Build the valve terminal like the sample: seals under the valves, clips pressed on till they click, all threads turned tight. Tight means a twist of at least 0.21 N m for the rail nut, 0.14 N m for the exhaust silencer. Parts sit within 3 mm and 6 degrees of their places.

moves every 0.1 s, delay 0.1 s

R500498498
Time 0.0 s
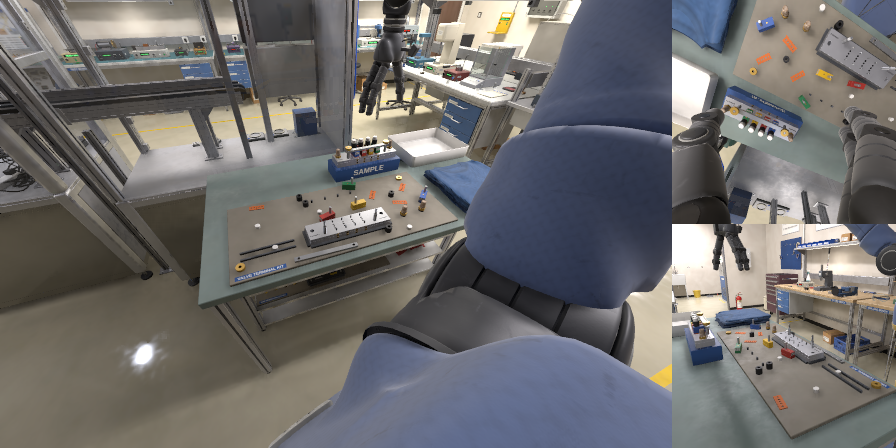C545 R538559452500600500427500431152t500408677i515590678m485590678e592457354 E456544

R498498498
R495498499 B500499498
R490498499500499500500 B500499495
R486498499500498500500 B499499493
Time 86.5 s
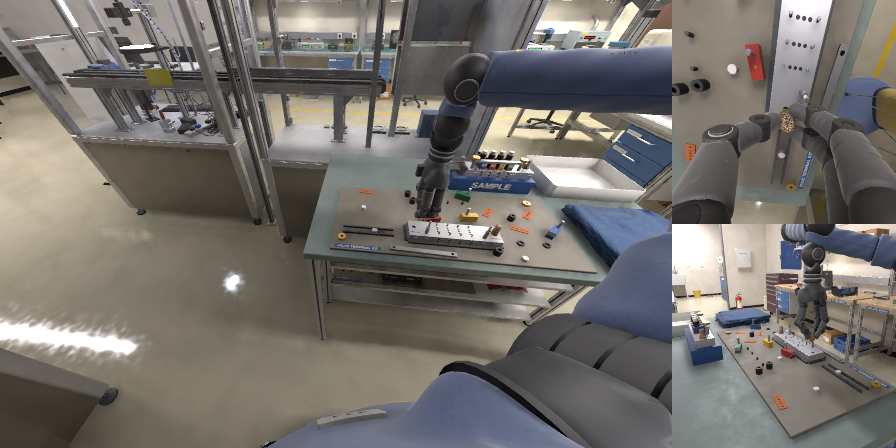C545 R566617384499600500497500400007t500485676i515515678m485515678e659519331 E481544

E443500
E414500
E401500
E410500
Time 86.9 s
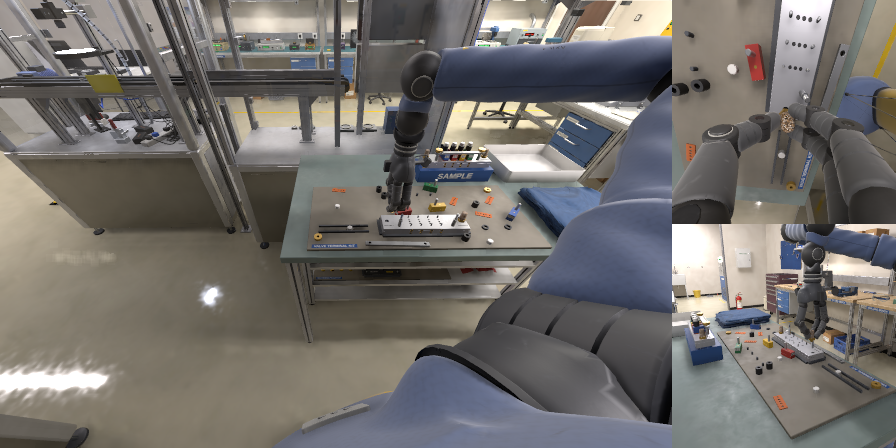C545 R536617393499600500515500401007t500485676i515515678m485515678e637519359 E471544

E439500
hold
hold
hold
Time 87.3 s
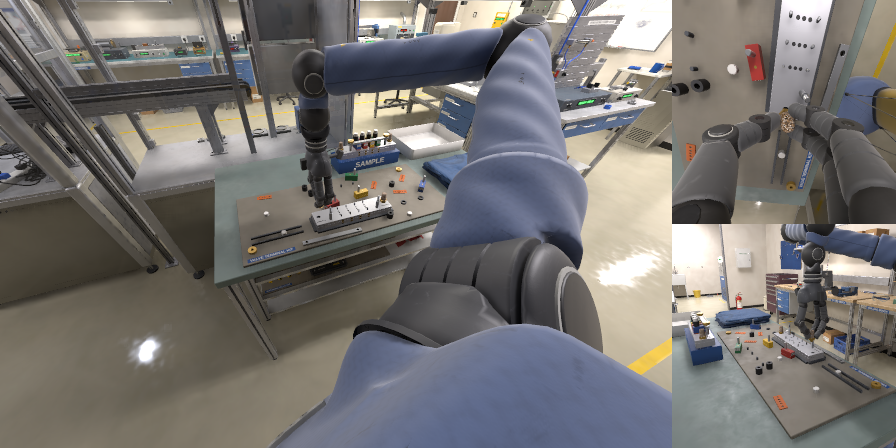C545 R483617396500600500544500410007t500485676i515515678m485515678e590519394 E453544

hold
hold
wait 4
R499501498
R498504497e498495499
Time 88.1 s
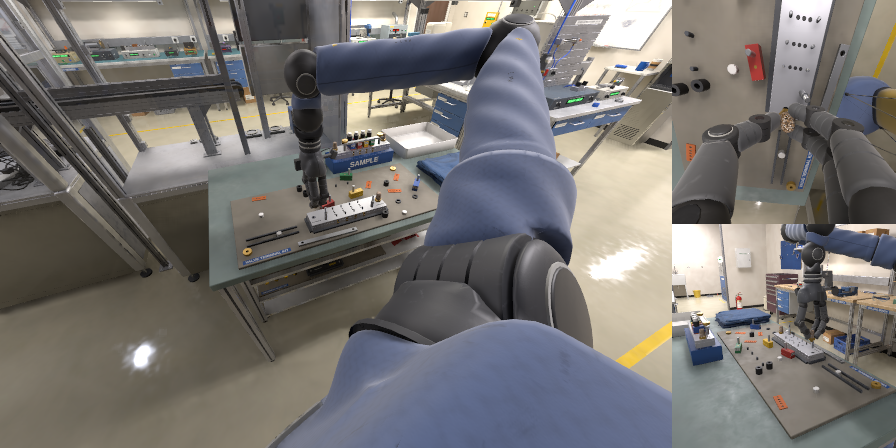C545 R481617396500600500546500411007t500485676i515515678m485515678e587519396 E452544

R497511497500498500500e495491499
R496515496e493489499
R496514496e494493500
R497509497501499500500t500507497i500494498e497497501
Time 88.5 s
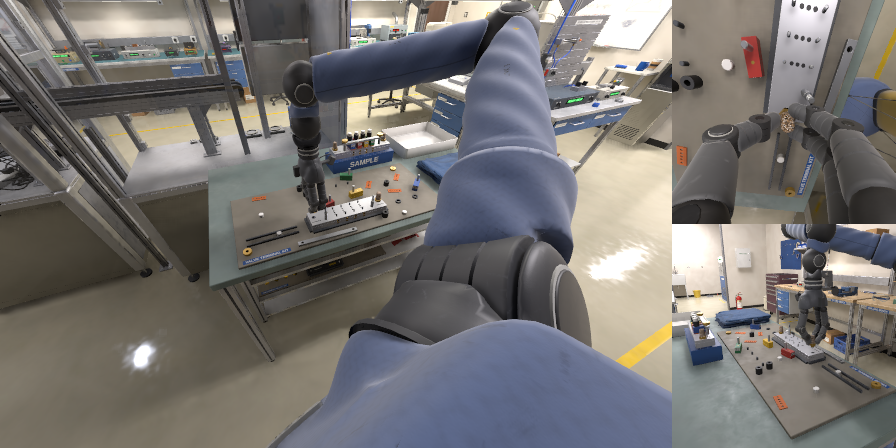C545 R479623395500600499547499412007t500485676i515515678m485515678e585515396 E452544

R499503498t500508496i500493497m500494498
Rt500506498i500495498m500496499
hold
hold
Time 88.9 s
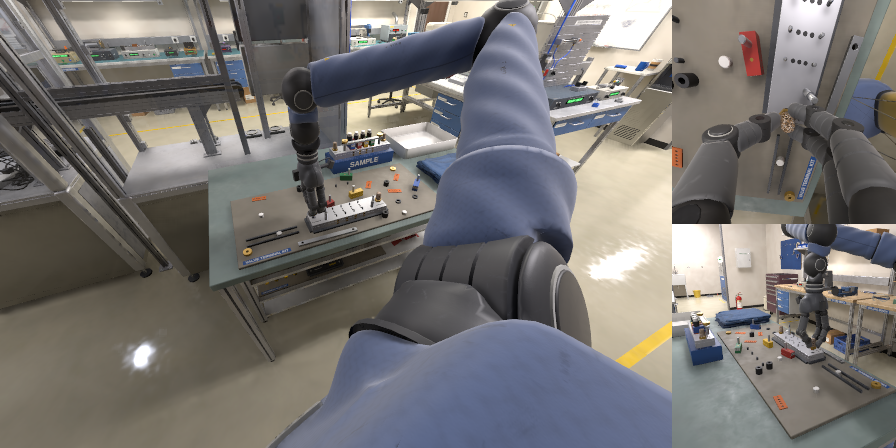C545 R479625395500600500548500412007t500485676i515514678m485515678e583513396 E452544

Rm500495498
hold
hold
R500503498e501500500
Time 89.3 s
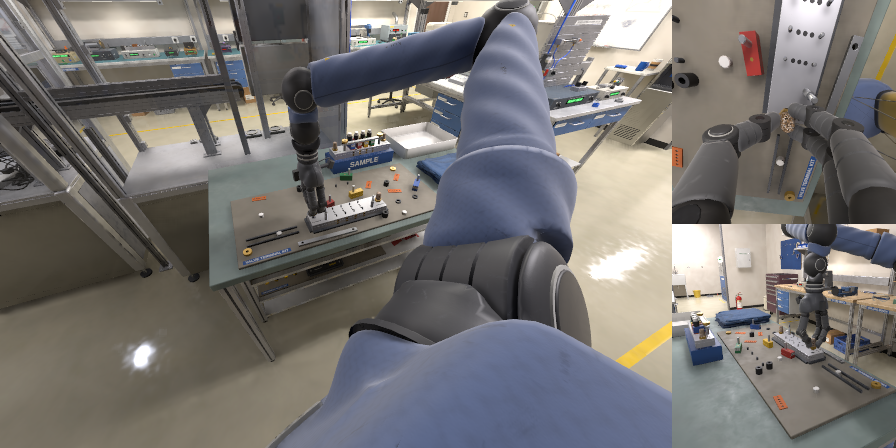C545 R479625395500600500548500412007t500485676i515514678m485515678e583513396 E452544

R500506498e499496499
R500507499e499495499
R500505499e500496499
R500502498e501500500
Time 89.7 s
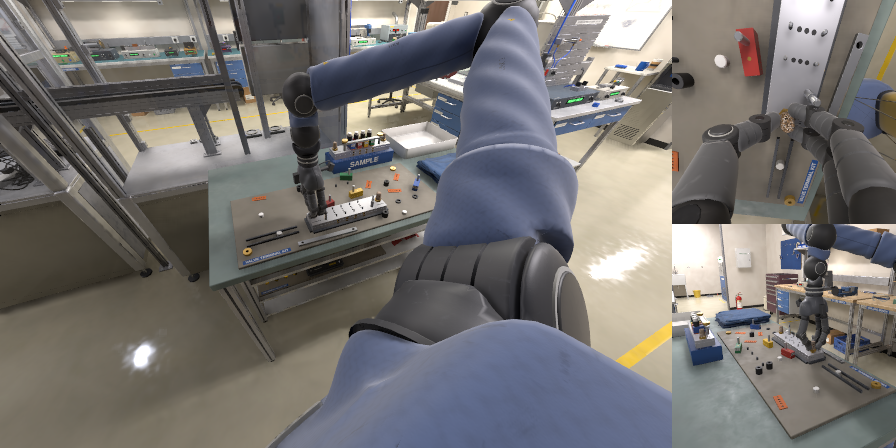C545 R479628395500600500548500412007t500485676i515514678m485515678e582511395 E452544

Re502501500
hold
Rt500508496
Rt500507497i500496499
R500499499500505500500e501497499
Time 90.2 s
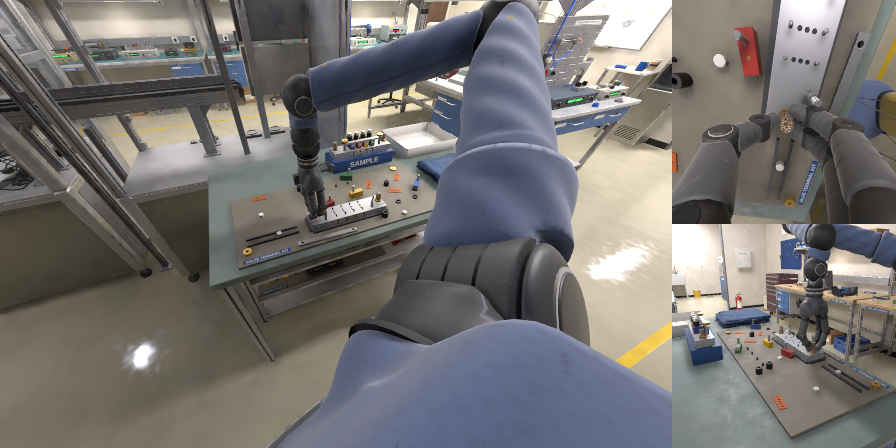C545 R479628395500600500548500412007t500484676i515514678m485514678e581510395 E452544

R501499499500511501500t500508496i500495498m500494498e500490496
R501499498500521501500t500509496i500494498
R501499498500531500500
R501499499500538500500t500510496
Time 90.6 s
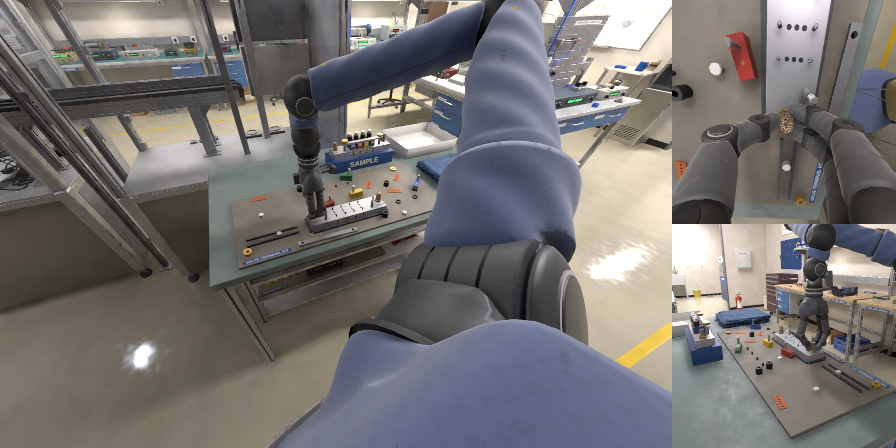C545 R479629395500600500533500406007t500484676i515514678m485514678e581507394 E452544

R501499498500542500500
R501499498501543500500e502497498
R501499498501543500500
R501499497501544500500
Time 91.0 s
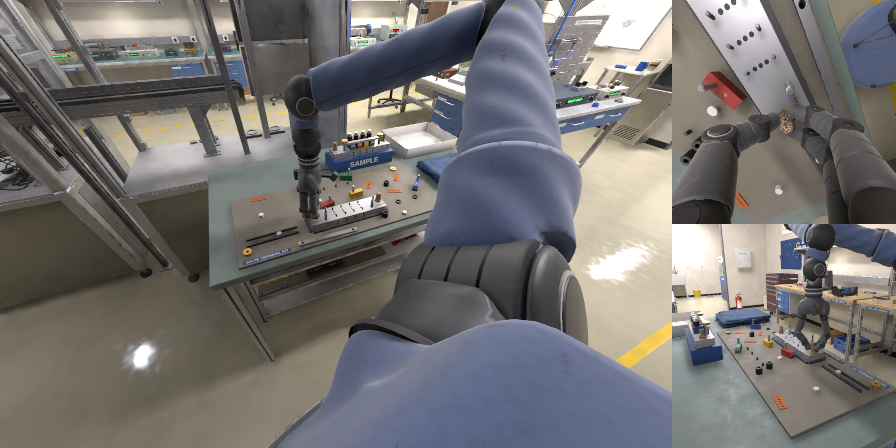C545 R479628395500600500475500403007t500484676i515514678m485514678e581506394 E452544

R501499497500543500500
R501499497500540500500
R500499497500536500500
R500499497501526500500
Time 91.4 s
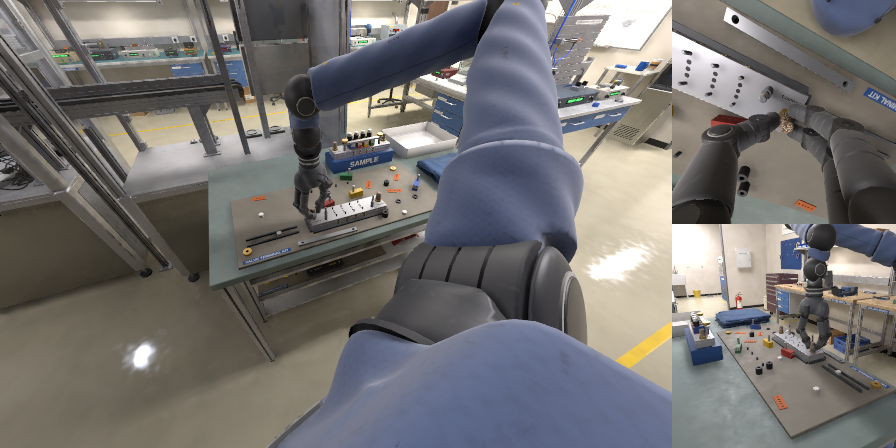C545 R480628395500600500423500436007t500484676i515514678m485514678e581505394 E452544

R500499498501516500500
R500499498500508500500
hold
hold
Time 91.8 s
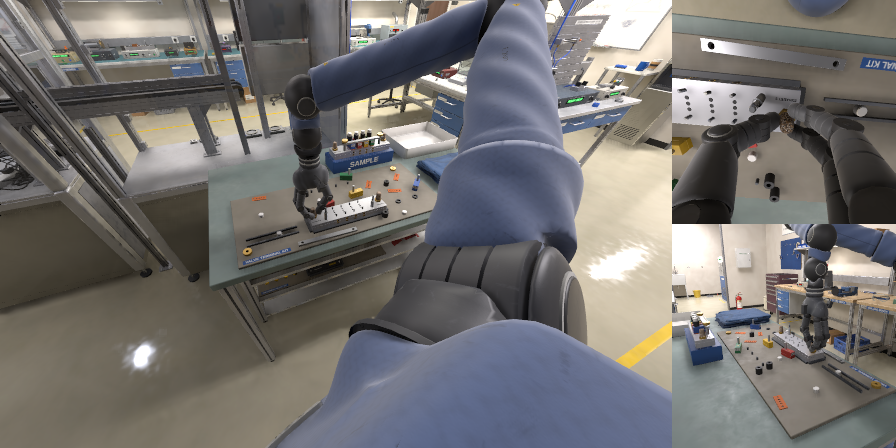C545 R480628394500600500408500460007t500484676i515514678m485514678e581505394 E452544

Rt500507497i500496499m500495498
Rt500502499i500499499m500498499
Rt500499500i500501500m500501500
Rt500498500i500502500m500502500
Rt500497500i500504500m500504500
hold
Rt500498500
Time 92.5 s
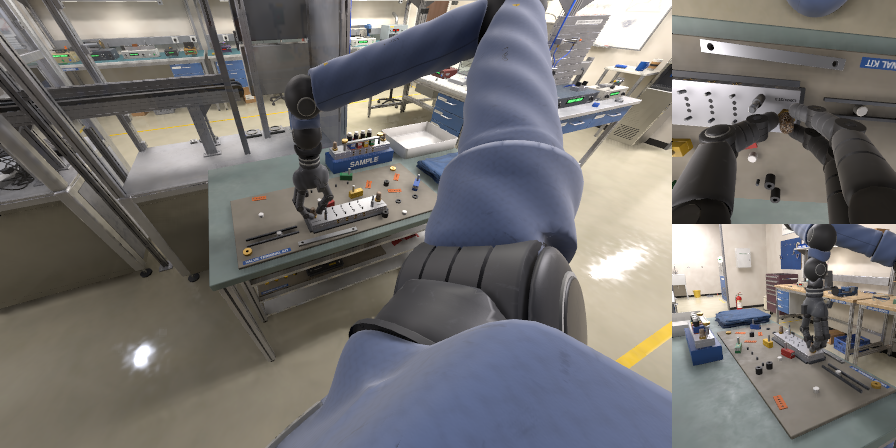C545 R480628394500600500408500460013t500481676i515516677m485517678e581505394 E452544

hold
Ri500501500m500501500
hold
Rt500499500
hold
R500497499i500501500
R501491499
R502485500e505492495
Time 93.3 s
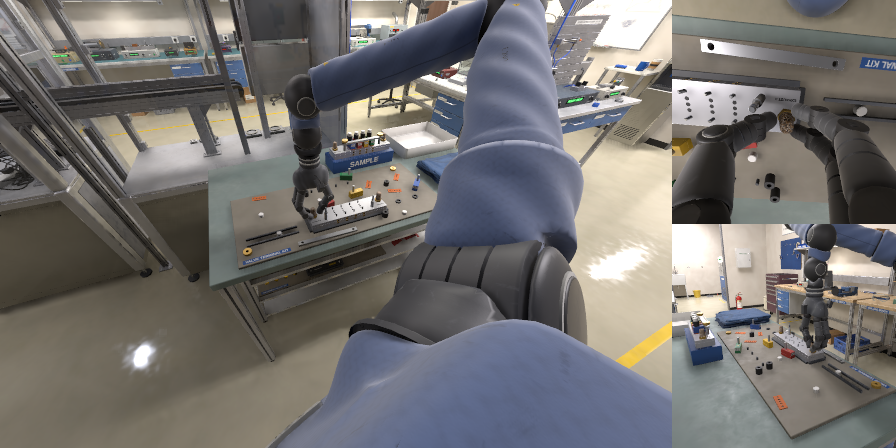C545 R480628394500600500408500460017t500479676i515519677m485519678e581505394 E452544

R501483500e503486493
R500485499500499500500e501486494
R500489499500493500500
R500491500500485500500
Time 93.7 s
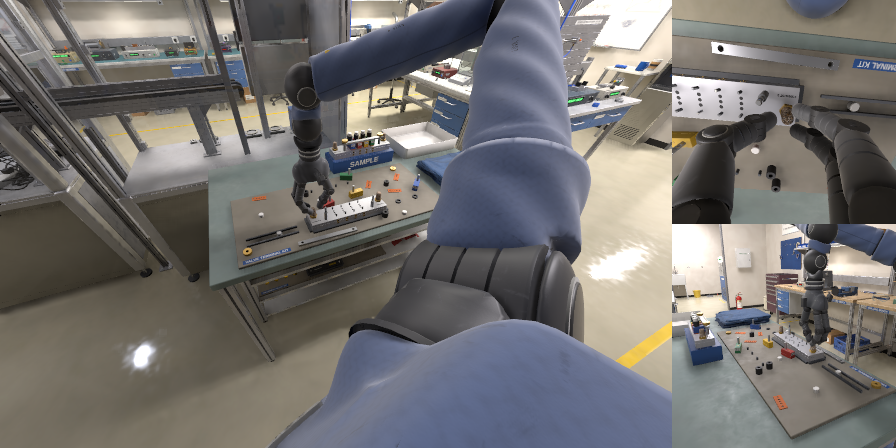C545 R480622395500600500409500458018t500479676i515519678m485519678e582500391 E452544

R499495500500471500500
R498497500500459500500
R498498500501453500500e489474491
R498498500501451500500e487470489
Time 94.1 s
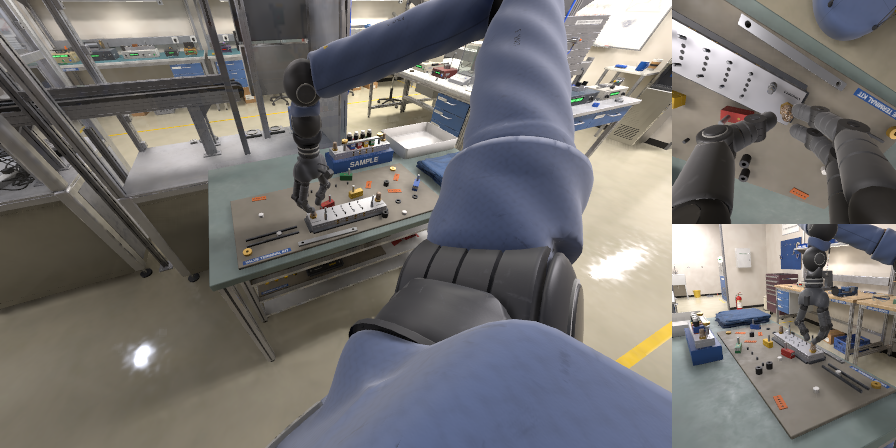C545 R480621395500600500438500422018t500479676i515519678m485519678e581497390 E452544

R498497499500450500500
R498499499500451500500
R498499500500451501500
R498498499500451500500
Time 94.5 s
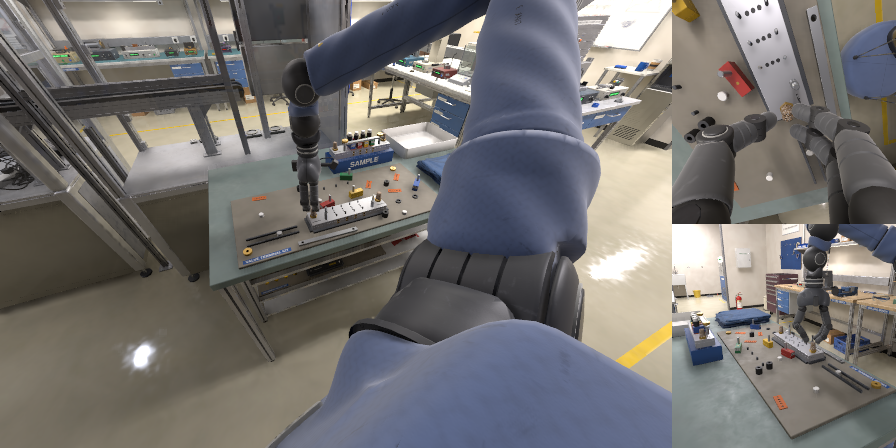C545 R479620396500600500496500400018t500479676i515519678m485519678e577487387 E452544

R498498497500450500500
R497498496500450500500
R498498497500451500500
R499498497500451501500e499498499
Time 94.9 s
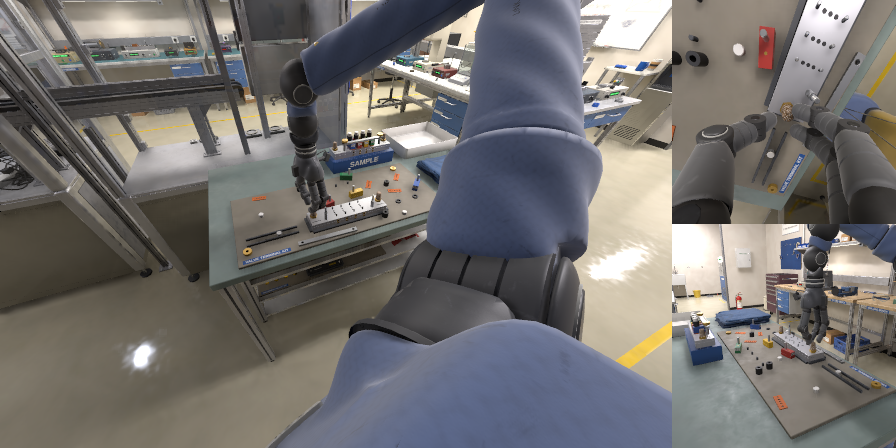C545 R478620395500600500571499429018t500479676i515519678m485519678e573483385 E452544

R499499497500451501500
R500499496500450500500
R499498496500451500500
R499498496500451500500
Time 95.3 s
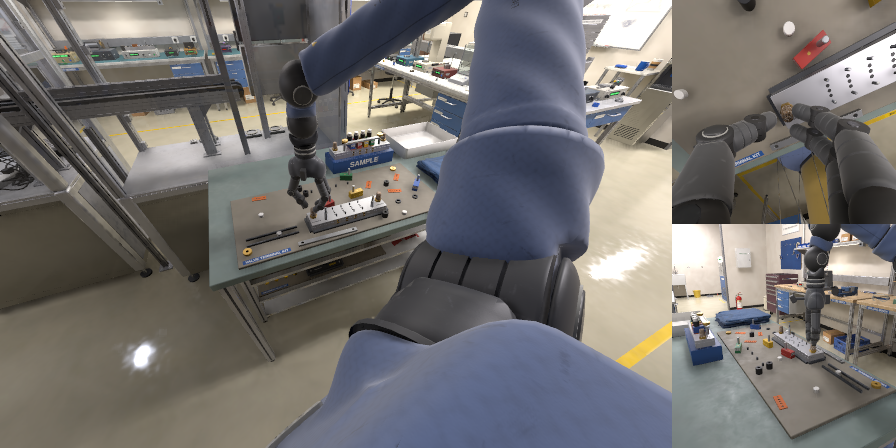C545 R478621394500600500600500494018t500479676i515519678m485519678e571479384 E452544

R501498497500451501500e500497498
R501498497500450501500
R502499497500451500500
R502499496500451500500
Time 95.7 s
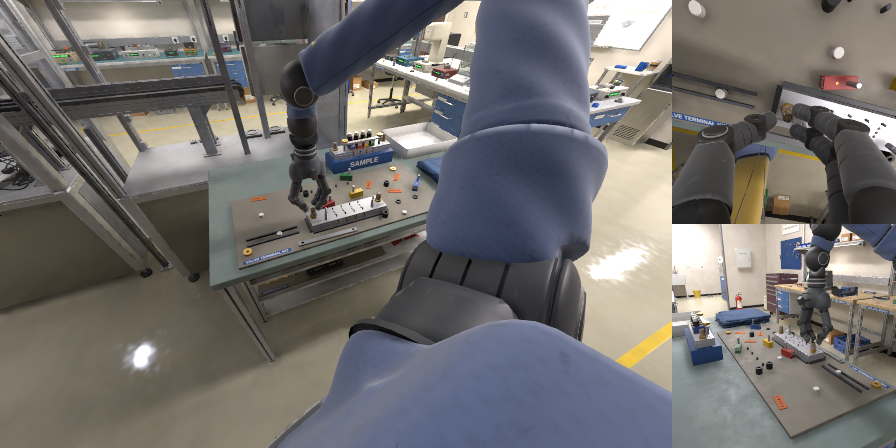C545 R478621394500600500579500562018t500479676i515519678m485519678e570476382 E452544

R501498496500451500500e500497498
R503498497500452500500
R503500498500460500500
R502503499500472500500
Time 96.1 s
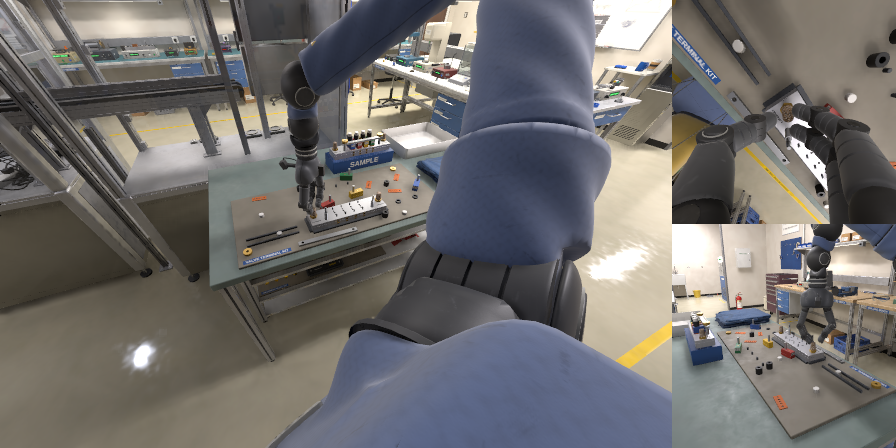C545 R479621393500600500520500598018t500479676i515519678m485519678e568473380 E452544

R500505499500485500500
R500506499500494500500
R500504498
R501501498
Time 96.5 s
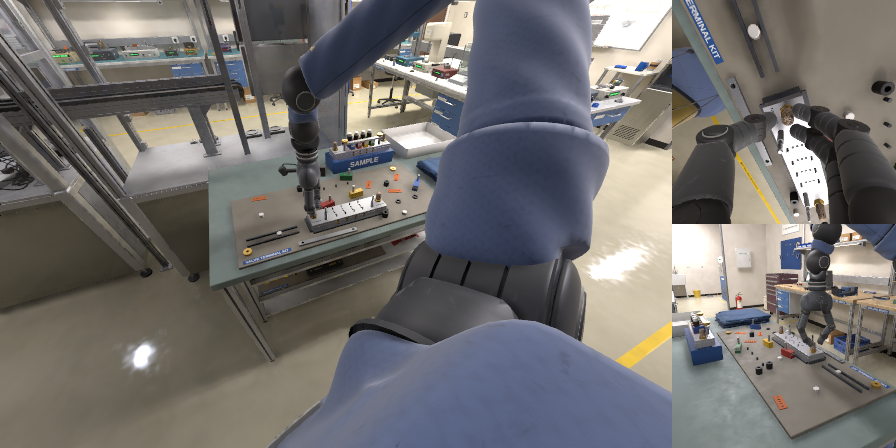C545 R479623393500600500500500600018t500479676i515519678m485519678e567473381 E452544

hold
hold
hold
Rt500504500i500496500m500496500
R499498499
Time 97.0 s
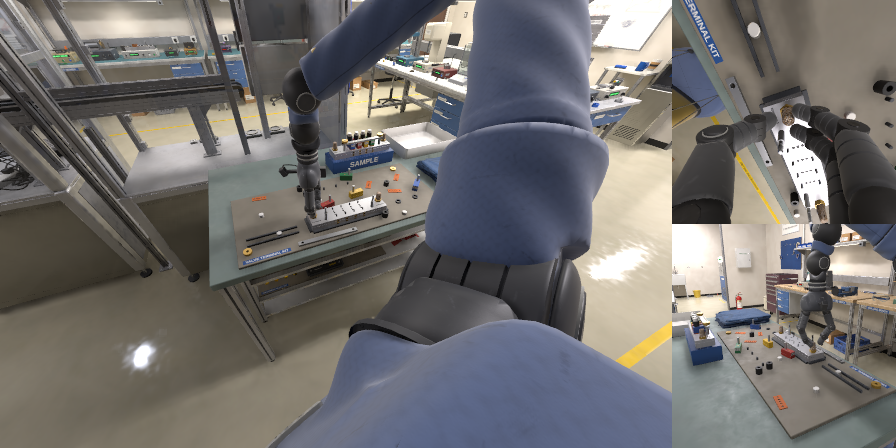C545 R479624393500600500500500600018t500479676i515519678m485519678e567473381 E452544

Rt500504500m500496500
R500498499t500504500i500496500m500499500
Rt500504500m500501500
Rt500504500i500496500
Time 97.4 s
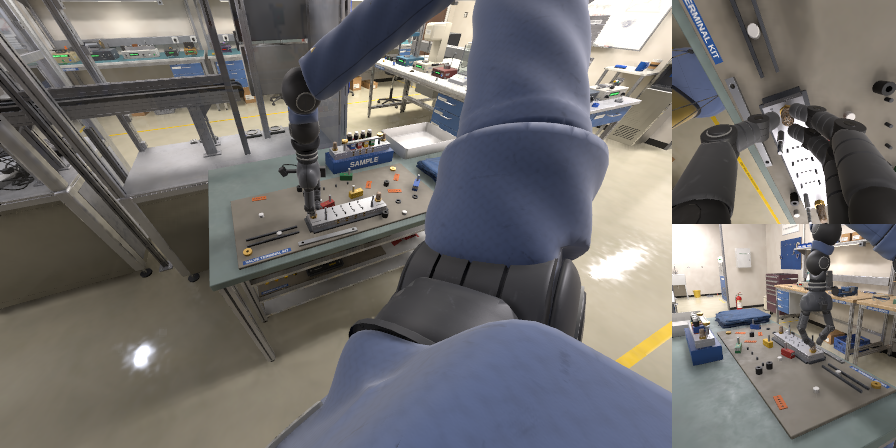C545 R479624393500600500500500600009t500484676i515515678m485516678e567473381 E452544

Rt500504500i500496500
Rt500499500i500496500
Ri500495500
Ri500494500
Rt500501500i500499499m500499500
Rt500505499i500497498m500497499
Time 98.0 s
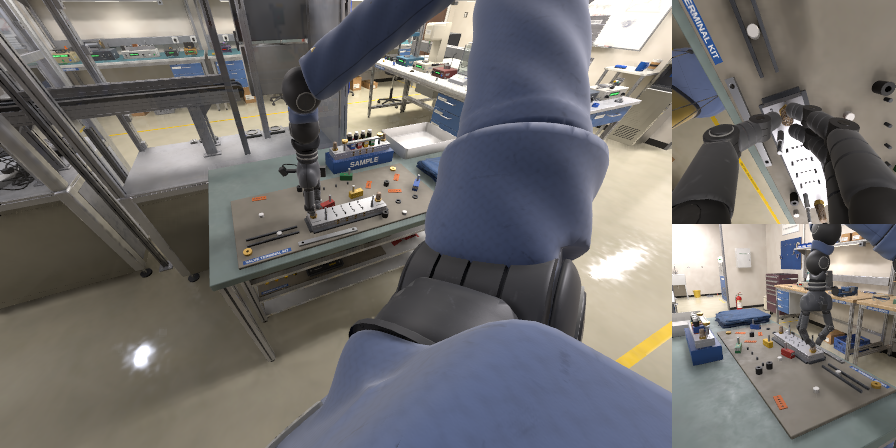C545 R479624393500600500500500600006t500486677i515512678m485517678e567473381 E452544

Rt500508497i500495497m500495498
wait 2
Ri500494498m500496499
R500498499500505500500
R500498499500512500500
R499498499500523500500
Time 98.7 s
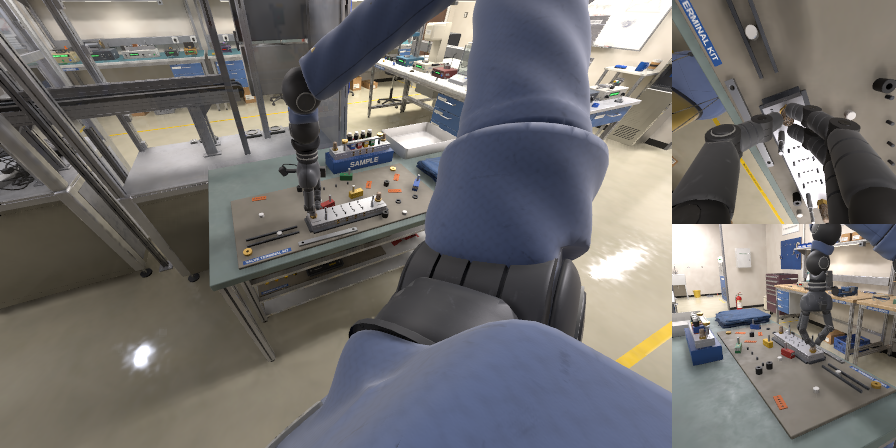C545 R479624393500600500505500600003t500487676i515511678m485515677e567473381 E452544

R498498499501535500500
R498498499501543500500t500506498m500496499
R498498499500547500500t500507497m500495498
R498499500500548500500t500508497i500493497m500494498
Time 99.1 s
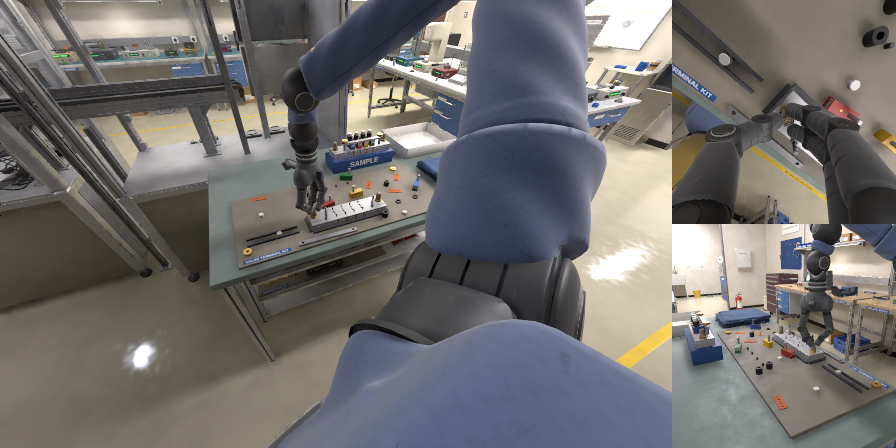C545 R478624393500600500555500584002t500488676i515510678m485515678e568475382 E452544

R499499500500548500500
R499498500500549500500
R499498501500550500500m500493498
R500498501500550500500i500492497
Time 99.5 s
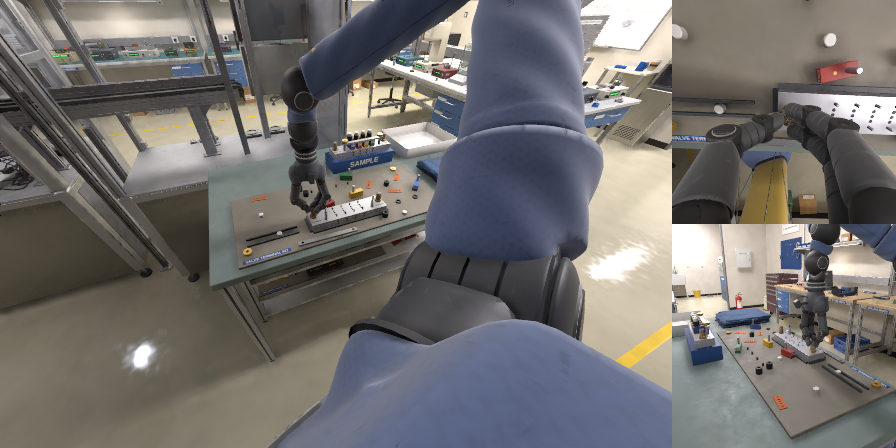C545 R478623394500600499596500527001t500489676i515510678m485515678e570479384 E452544

R500499501501551500500e508514506
R500499501501551500500
R501498500500551500500
R501498500500551500500
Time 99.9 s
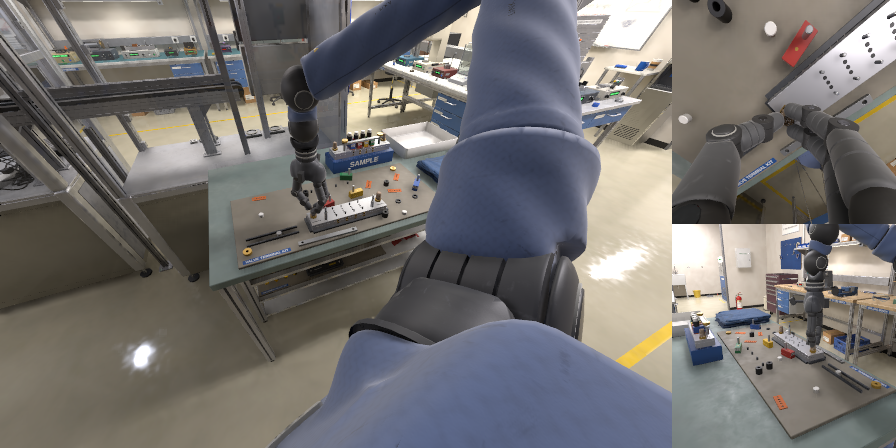C545 R478623395500600500589500455001t500489676i515510678m485515678e572483385 E452544

R501499500500550500500
R501499500500549499500
R501498499500549499500e506513506
R501498499500549500500
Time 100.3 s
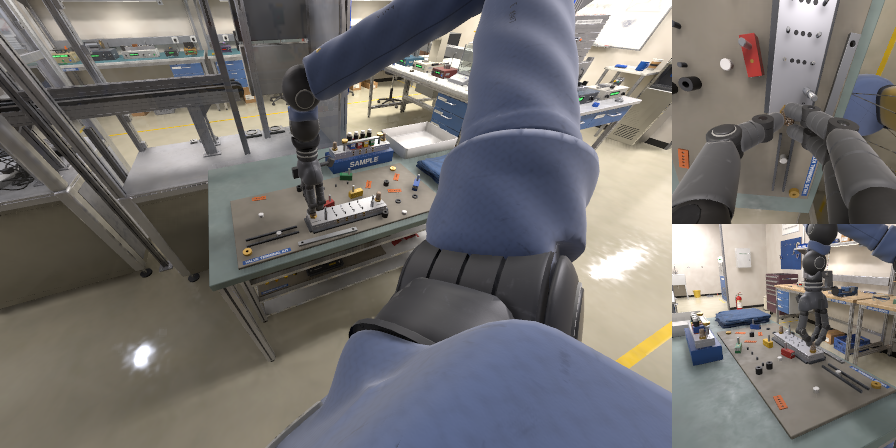C545 R479623396500600500536500407001t500489676i515510678m485515678e574486387 E452544

R502499499501549500500
R502498498501549500500
R501498498500549500500
R501498498500548500500
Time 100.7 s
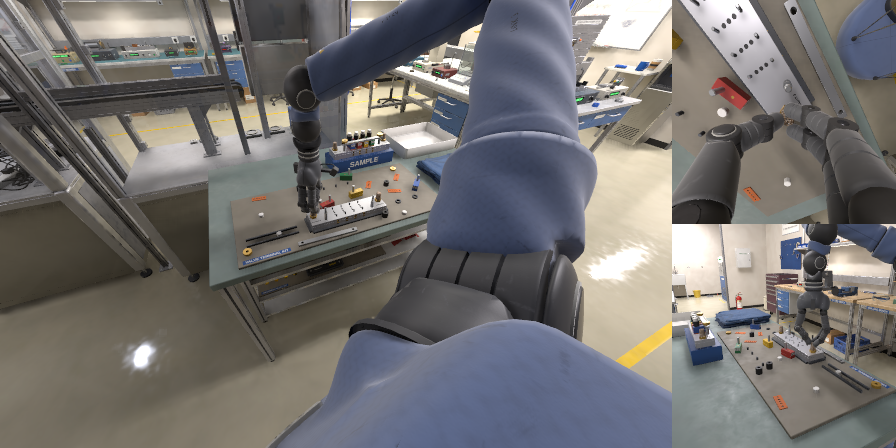C545 R480624396500600500465500406001t500489676i515509678m485514678e577490388 E452544

R501498498500548500500
R501498497500549500500
R500498497500549500500
R500498497500549500500e504510503
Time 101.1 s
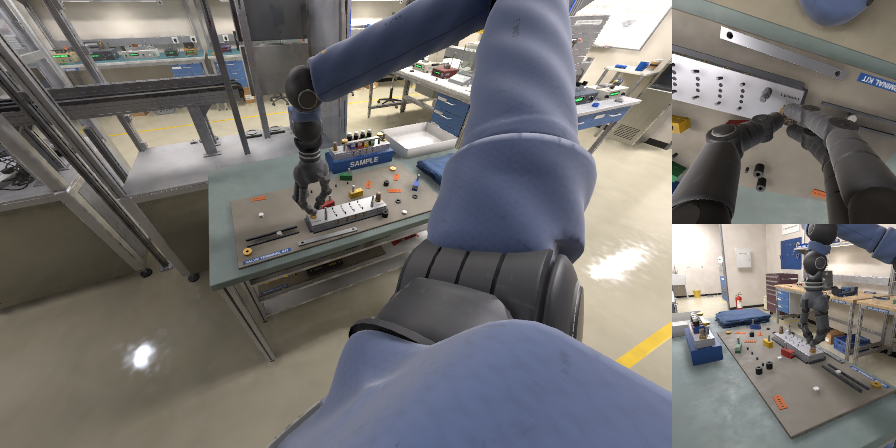C545 R480624395500600500412500452001t500489676i515509678m485514678e579492389 E452544

R500498497500549500500
R500498497500549500500
R499498497500548500500
R499498497500548500500e502509503
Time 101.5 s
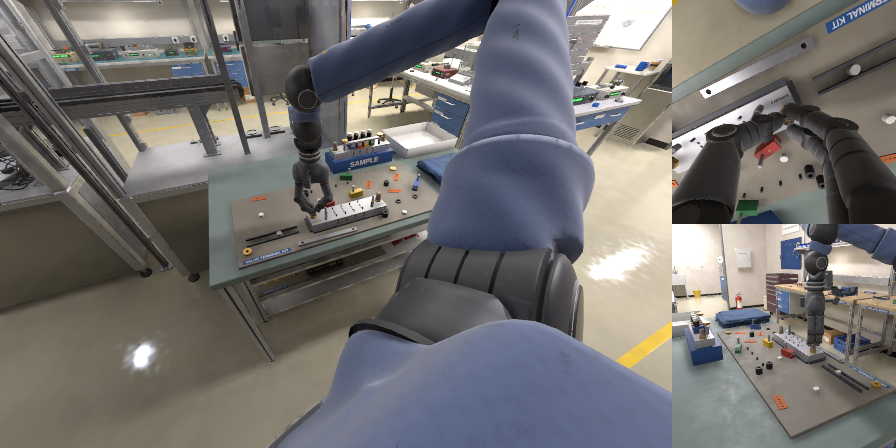C545 R480623394500600500402500521001t500488676i515509678m485514678e580495389 E452544

R499498497500548500500
R498498497500547500500
R499498498500541500500
R499498498500530500500e502506502
